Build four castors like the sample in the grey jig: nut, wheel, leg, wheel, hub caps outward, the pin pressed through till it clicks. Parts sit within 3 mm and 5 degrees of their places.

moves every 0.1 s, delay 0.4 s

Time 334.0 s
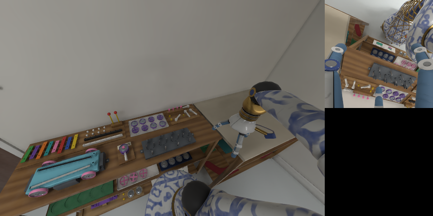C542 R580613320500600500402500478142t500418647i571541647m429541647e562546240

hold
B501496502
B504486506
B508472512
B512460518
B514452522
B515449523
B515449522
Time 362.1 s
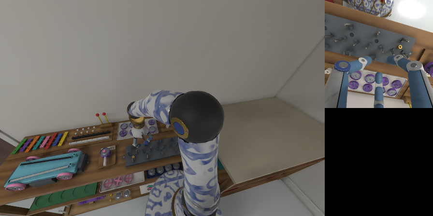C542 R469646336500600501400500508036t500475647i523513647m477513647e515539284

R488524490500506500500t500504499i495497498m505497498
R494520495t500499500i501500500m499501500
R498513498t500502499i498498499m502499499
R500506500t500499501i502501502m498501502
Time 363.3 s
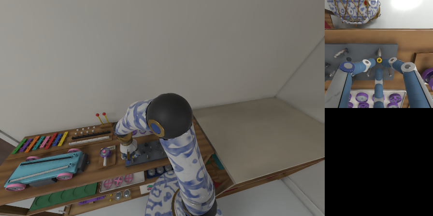C542 R455662324500600501404500529018t500482646i514508646m485508646e503544289

R500507498t500505500m504498500
R501507499t500505500i495497500m504498500
R501506499t500505500i495497500m504497500
R500505500t500505500i495497500m504497500
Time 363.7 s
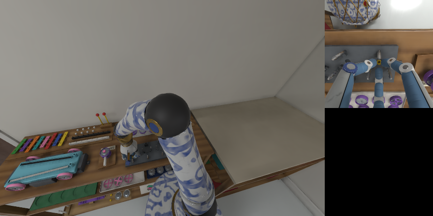C542 R455664324500600500405500530012t500486646i512507647m487507646e502544290

R499504501m505497500
R499503503t500504498i494497497m505497498
R499502504t500506497i492495495m506496496
R499502504i492496496
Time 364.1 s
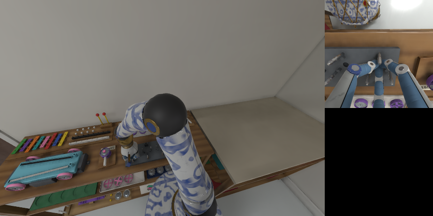C542 R455667323500600500405500530001t500492647i507504648m492505647e501545291

R499502503m505497497
R499502503
Rt500506497i493496496m504499498
R500502502
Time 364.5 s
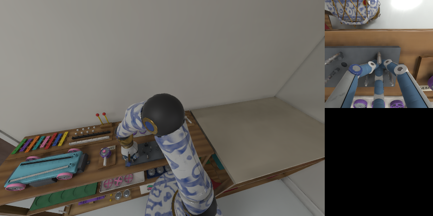C542 R454668324500600500405500530000t500493647i506503648m494503647e500546292

Rt500505497
hold
Rm503500499
R500500501t500501498i498499497m499502500
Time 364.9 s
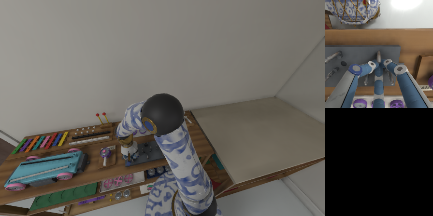C542 R454668325500600500405500530000t500492648i507503648m495502646e499546293

R500497501t500493499i505503498m492506501
R500492501t500488499i510506499m488509501
R500488501t500489500i510506500m490507501
R499486502
R499487503t500498500i503502500m498501500
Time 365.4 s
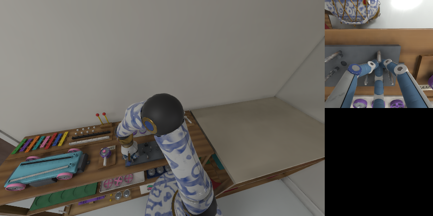C542 R454668325500600500405500530000t500492647i507503648m495503645e499546293

R499492502
Rt500501500m500499500
Ri499500500
Rm500499500
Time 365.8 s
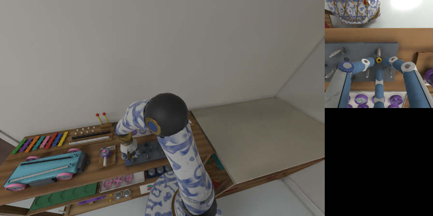C542 R454663326500600500405500530023t500480646i517509647m484511646e502545291

R501500500501499500500
R501504502507497502500
R501509503513495503500
R501511502515497503500
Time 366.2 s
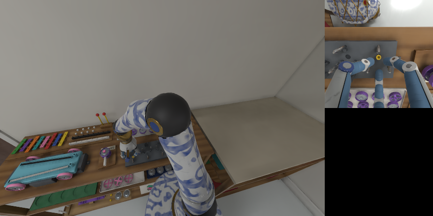C542 R454661326500600500405500530023t500480646i517509646m483510646e502544290

R501512500515499504500
R501511499516500504500
R500510499515500504500
R499508499509500503500
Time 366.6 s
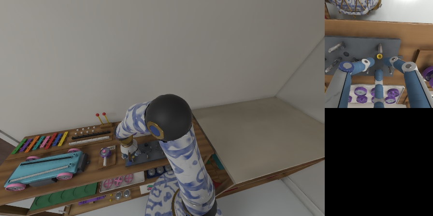C542 R454664327497599513403493525023t500481646i517509646m483510646e502543288

R500505500
R501503500
R500502500
Rt500502500i496498499m504498499
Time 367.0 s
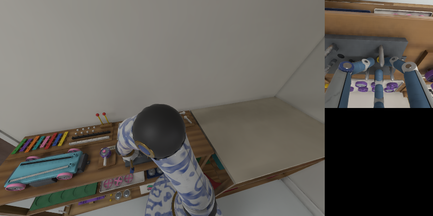C542 R453669328490594533404482521022t500481646i517509646m483510646e498543280

Rt500505498i492495496m508495496
Rt500509496i488492493m513492493
Rt500497502i504502502m497502502
Rt500495503i507502503m493504504
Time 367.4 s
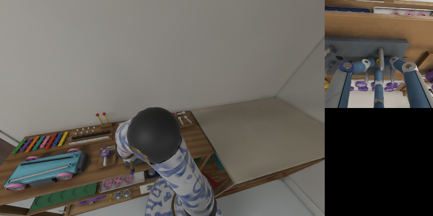C542 R453670327490593534404482521021t500482646i516510646m483510646e496544278

Rt500492503i510503503m490506504
Rt500491502i508503501
R501500500t500491502i507503501
Rt500492502i506502501
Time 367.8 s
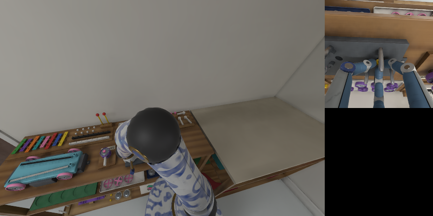C542 R453670327490593534404482521013t500485645i513509646m489506644e495544278

R500501500i504501501
R499501499
Rt500501500i498499499m503498499
R500502499t500506498i493496497m507496497
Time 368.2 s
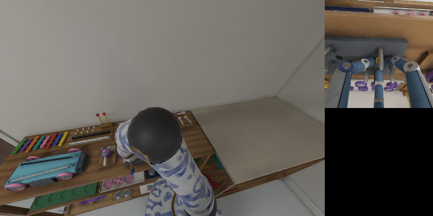C542 R453669327490593535404482521027t500479646i519511646m482510647e496544278

R500503500
Ri495497498
Rt500495502i503502502m495503502
Rt500494503
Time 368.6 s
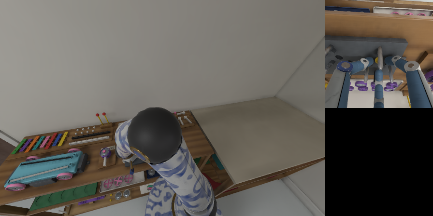C542 R453669327490593535404482521026t500479646i520511646m483510646e496544278

R500500500t500493503
Rt500493503
Rt500493503i502501502
Rt500493503
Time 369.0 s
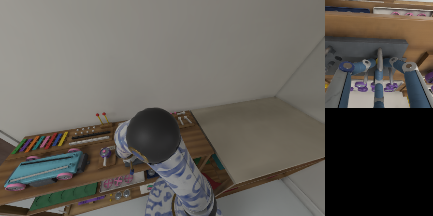C542 R453670327490593534404482521018t500483645i516509645m486508645e495544278

R501498500t500492503i502501501
R501495500
R501491500
R500488500t500502499i500500499
R500492500t500504498
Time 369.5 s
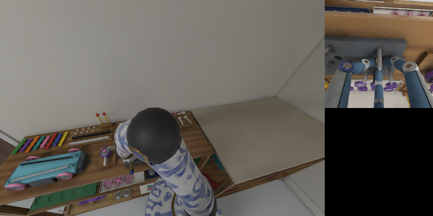C542 R453669327490593535404482521023t500481646i517510646m482510646e495544278

Rt500504498
Rt500503499
hold
hold
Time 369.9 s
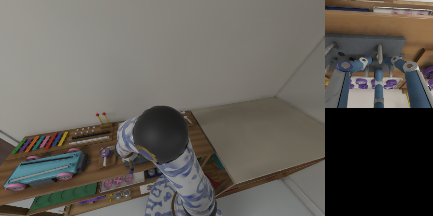C542 R453666327490593535404482522029t500474648i519511647m482510646e499542277

R500504500500504500500
R500508499500507500500
R500508499500505500500
R500505500
R500503500
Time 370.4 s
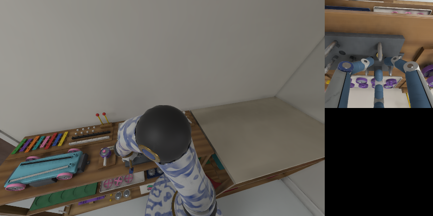C542 R453665327490593535404482521026t500479646i518511646m482510646e500542277

R500502500
hold
hold
Rt500502500i499499500m502499500
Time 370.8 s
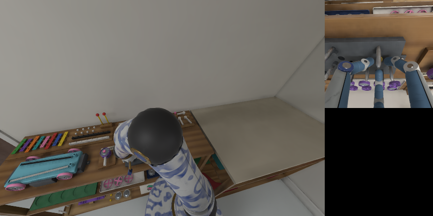C542 R453668327492593535406482528026t500479646i518511646m482510646e496543277

Rt500505500i497498500m504498500
hold
R499500499t500505500i497498500m504498500
Rt500505500i497498500m504498500
R500500500t500505500i497498500m504498500
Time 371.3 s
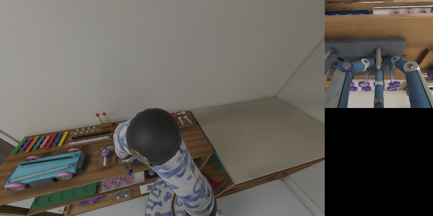C542 R453669327492593535406482528025t500480646i518511646m483510646e495544277

Rt500501500i496498500m504497500
Rt500499500i501500500m504497500
Rm504497500
Rm504497500
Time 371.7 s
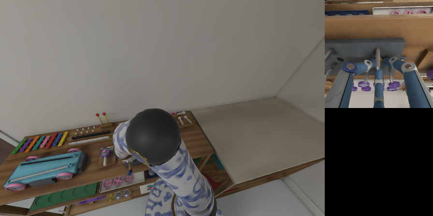C542 R453669327492593535406482528015t500486647i515508646m487508646e495544277

Rm505498500
Rt500503499i496498499m503499498
Rt500505498i494496498m504498497
Rt500504498i495497498m502499498
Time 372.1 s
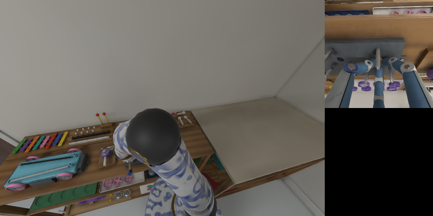C542 R453669327492593535406482528011t500486647i515509647m492505647e495544277

hold
Rt500503499
R500501500
hold
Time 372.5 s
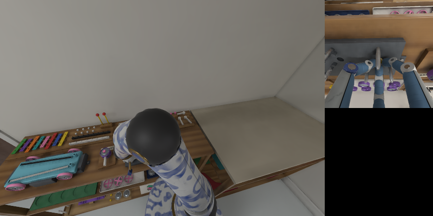C542 R453669327492593535406482528006t500487646i513508646m497502645e495544277

hold
Rt500504498i497496498m501499499
Ri497495498
hold
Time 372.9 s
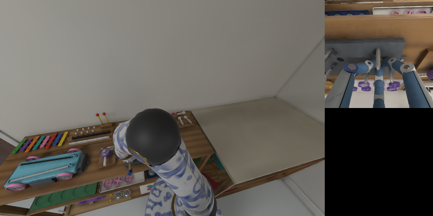C542 R453669327492593535406482528005t500488646i513508646m497502645e495544277

Rt500503499
hold
R500499500m501499499
Rt500504498i497495498
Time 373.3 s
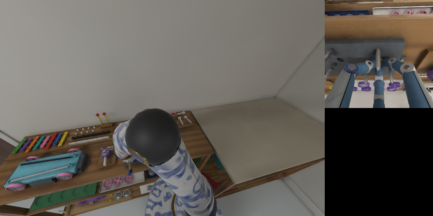C542 R453669327492593535406482528004t500488646i513509646m497502644e495544277

R500498500
R500497500499500499500
R500497502494500498500
R500497504487500498500
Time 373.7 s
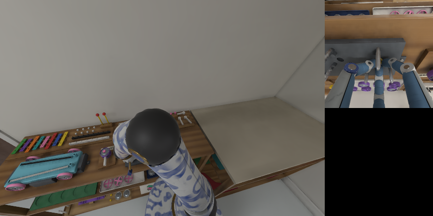C542 R453669327492593535406482528004t500488646i513508646m498502644e495544277

R500498504484500497500
R500498503484500497500
R499498503484500497500
R499499504485500498500
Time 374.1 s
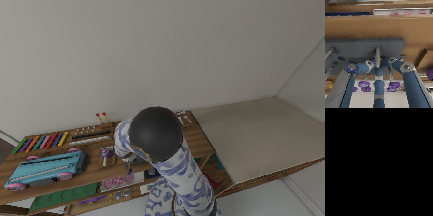C542 R453668327494595532406484529003t500489646i513508646m498502644e497543280

R499500503490500499500
hold
Rt500502499i497500499m500499500
Rt500500501i500502502m497501503
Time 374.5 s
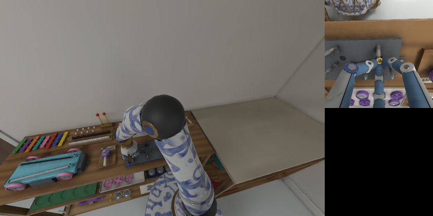C542 R453667328499600509405496531003t500489646i513508646m498502644e500545291

Rt500503501i498501502m499500503
Ri497499501
Rt500505500i495498500
R500499500t500497500i501500500m493503500
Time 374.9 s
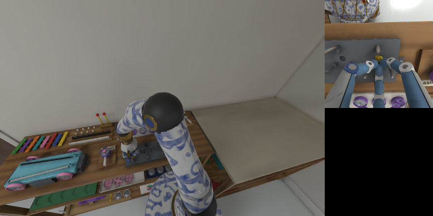C542 R453667328500600500405500532001t500490645i511505645m498502644e500547295

R500495500t500491499i506504499m488506499
R500491499t500488499i509505499m487506499
R502487496500498500500
R502487494t500496500
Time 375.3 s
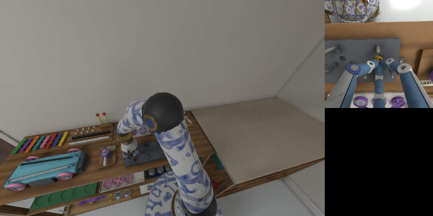C542 R453667328500600500405500532001t500491647i510506647m496504647e500547295

R501492496500499500500
hold
hold
R499503501500504500500t500501500
